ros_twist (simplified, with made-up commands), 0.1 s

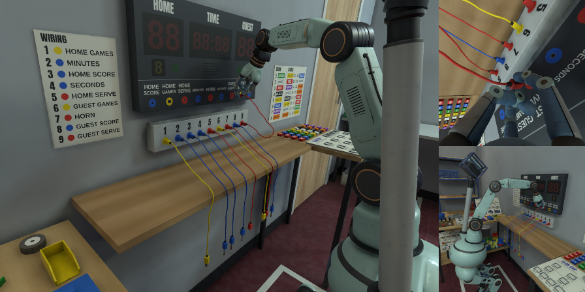R 569 -174 1133, 45 -2 -89, 89 -1 45, 21, tips 0 28 100, 12 4 146, -14 5 146. Base. Camera -92 719 1262, 62 -72 -32, -74 -67 5

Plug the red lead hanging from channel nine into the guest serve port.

twist: {linear: {x: 0.005, y: 0.002, z: -0.001}, angular: {x: 0.00, y: 0.00, z: 0.00}}
gripper: {position: 0.006}
thumb: {thumb_x: 0.000, thumb_y: 0.000, thumb_z: 0.000}
index: {index_x: 0.000, index_y: 0.000, index_z: 0.000}
middle: {middle_x: 0.000, middle_y: 0.000, middle_z: 0.000}
cmd_vel: {linear: {x: 0.000, y: 0.000}, angular: {z: 0.00}}
